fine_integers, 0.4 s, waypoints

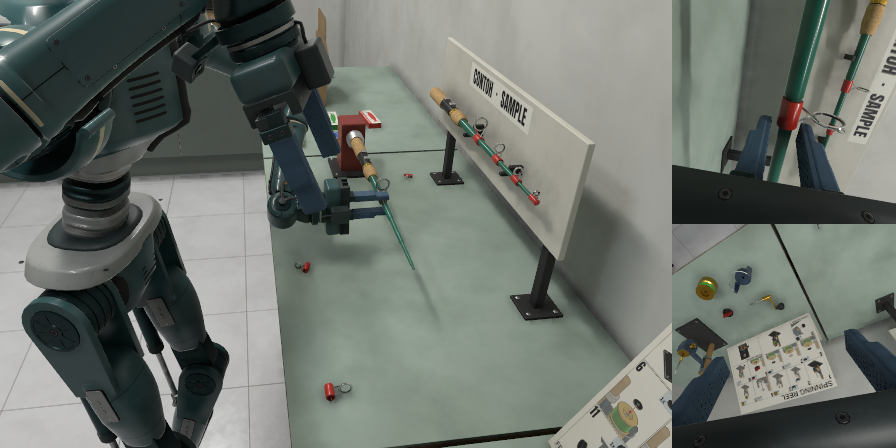R 416 -332 1268, 39 0 -92, 0 100 0, 110. L 475 219 930, 97 26 1, -1 -1 100, 25. Base. Camera 480 -820 1505, -8 85 -52, 99 11 2
41627,-33210,126781,12,27444,-26,11000,47498,21854,92972,10787,13877,14137,2528,0,0,0

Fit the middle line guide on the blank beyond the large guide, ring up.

41627,-33231,126778,14,27445,-24,11000,46333,21208,92980,10831,13940,14084,3050,0,0,0
